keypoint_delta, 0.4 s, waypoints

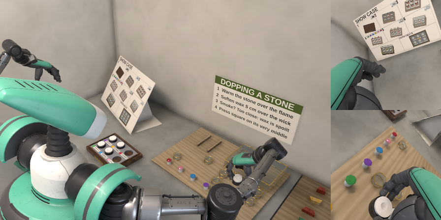R 300 850 847, 0 100 0, -80 0 60, 34, tips 15 23 124, 23 71 126, 6 71 125, -10 40 60, -21 40 54. L -511 607 1164, 0 100 0, -59 0 -81, 96, tips 15 12 123, 21 -106 124, 4 -106 125, -13 -107 122, -28 -104 102. Base. Camera 932, 1 53 85, 100 -1 0

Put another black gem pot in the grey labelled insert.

R414478528491499514509499488t501515497i499493498m500494498r500502497l500501497 L500500500 B500500500
